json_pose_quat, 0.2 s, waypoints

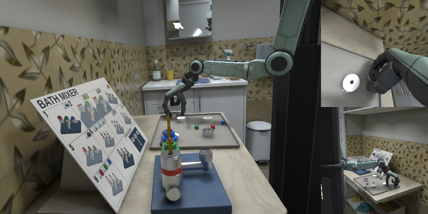R 198 -521 34, 0 0 -100, 22 -98 0, 54, tips 20 20 149, 31 92 150, 8 93 150, -13 48 80. Base. Camera 1104 140 337, -75 -62 -23, -63 78 -7
{"arm": {"position": [0.198, -0.521, 0.034], "rotation": [0.000, -0.994, -0.111, 0.001], "gripper": 0.054, "thumb": [0.020, 0.020, 0.149], "index": [0.031, 0.092, 0.150], "middle": [0.008, 0.093, 0.150], "ring": [-0.013, 0.048, 0.080]}, "base": [0.000, 0.000, 0.000]}

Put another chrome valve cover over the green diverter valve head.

{"arm": {"position": [0.198, -0.522, 0.032], "rotation": [-0.001, -0.994, -0.111, 0.001], "gripper": 0.053, "thumb": [0.020, 0.019, 0.149], "ring": [-0.013, 0.049, 0.079]}}
